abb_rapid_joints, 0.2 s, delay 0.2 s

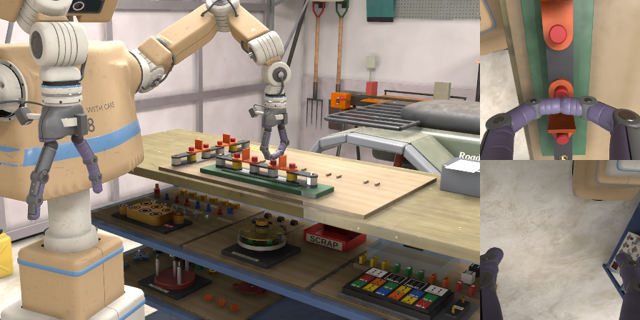R joints -14 142 26 124 -58 39 65, 311 -355 187, 0 0 -100, 0 100 0, 126, tips 0 -74 146, 0 74 147. L joints -34 135 20 111 -54 24 36, 357 420 81, 0 0 -100, 25 97 0, 0, tips 0 6 128, 0 -4 129. Torso joints 467. Base. Camera 928 -1062 469, -40 88 -24, 91 42 1
T_ROB_R: MoveAbsJ [-14.1,141.7,25.7,123.7,-58.1,39.5,64.9], vmax, fine, tool0;
T_ROB_R: g_MoveTo 126.1;
T_ROB_R: Set_thumb [0.0,-74.4,146.1];
T_ROB_R: Set_index [0.0,73.6,146.7];
T_ROB_L: MoveAbsJ [-34.0,134.7,20.1,111.1,-54.1,23.7,36.2], vmax, fine, tool0;
T_ROB_L: g_MoveTo 0.0;
T_ROB_L: Set_thumb [0.0,5.9,128.5];
T_ROB_L: Set_index [0.0,-3.8,129.2];
Set_torso [467.2];
Set_base [0.0,0.0,0.0];

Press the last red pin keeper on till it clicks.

T_ROB_R: MoveAbsJ [-13.8,141.6,25.7,123.8,-58.2,39.6,64.9], vmax, fine, tool0;
T_ROB_L: MoveAbsJ [-37.1,137.9,27.4,102.5,-59.8,29.5,33.3], vmax, fine, tool0;
T_ROB_L: g_MoveTo 0.2;
T_ROB_L: Set_thumb [0.0,-15.5,110.0];
T_ROB_L: Set_index [0.0,28.3,97.8];
Set_base [-0.1,0.0,0.0];
